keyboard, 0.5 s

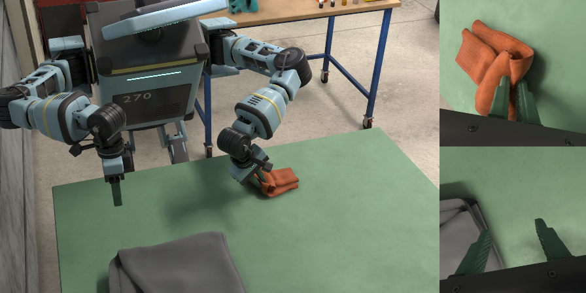R -264 927 1075, 2 100 -9, -24 9 97, 61. L 117 1058 1280, 38 88 28, -70 48 -53, 10. Base. Camera 1091, 0 59 81, 100 0 0

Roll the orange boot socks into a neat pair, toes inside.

L> a33 r1 s11 q4 x3
